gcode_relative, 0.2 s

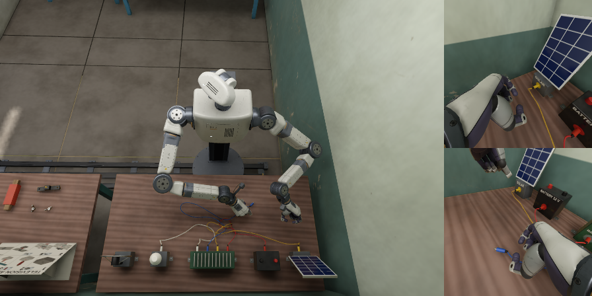R 451 153 56, -25 37 -90, 83 55 0, 11, tips 18 28 107, 17 66 108, 7 43 74, -10 40 66, -21 39 59. L 554 367 147, 56 -11 -82, -20 -98 0, 11, tips 17 -28 106, 18 -66 108, 7 -43 74, -10 -40 66, -22 -39 59. Base. Camera 735 -45 1518, -41 3 -91, 1 100 4

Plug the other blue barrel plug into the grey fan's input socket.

T1 G91 G1 X-4.2 Y7.7 Z-8.0 A0.6 B0.1 C4.7 S11.8
T2 G91 G1 X0.0 Y0.0 Z0.0 A0.0 B0.0 C0.0 S11.8
